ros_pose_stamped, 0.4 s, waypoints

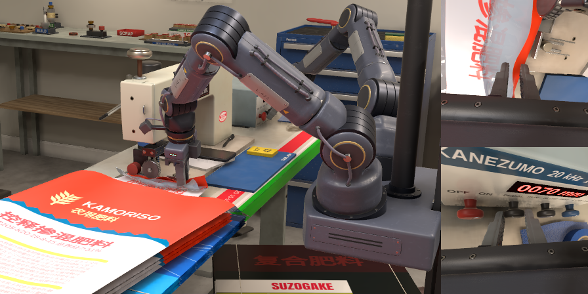R 526 -693 39, 57 -38 -73, 0 -89 46, 29. L 489 91 33, 7 -25 -97, 11 -96 25, 16. Base. Camera -225 1556 586, 37 -89 -28, -92 -39 2
right_pose: {position: {x: 0.5258, y: -0.6932, z: 0.0392}, orientation: {x: 0.927, y: 0.071, z: 0.291, w: 0.227}}
right_gripper: {position: 0.0294}
left_pose: {position: {x: 0.4886, y: 0.0909, z: 0.0329}, orientation: {x: 0.990, y: 0.060, z: 0.027, w: 0.127}}
left_gripper: {position: 0.0155}
base: {forward: 0.0000, left: 0.0000, turn_left: 0.000}

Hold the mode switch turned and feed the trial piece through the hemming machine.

right_pose: {position: {x: 0.5265, y: -0.6939, z: 0.0395}, orientation: {x: 0.926, y: 0.071, z: 0.292, w: 0.228}}
right_gripper: {position: 0.0210}
left_pose: {position: {x: 0.4889, y: 0.0897, z: 0.0269}, orientation: {x: 0.997, y: 0.065, z: 0.022, w: 0.022}}
left_gripper: {position: 0.0159}
base: {forward: -0.0001, left: 0.0001, turn_left: 0.000}
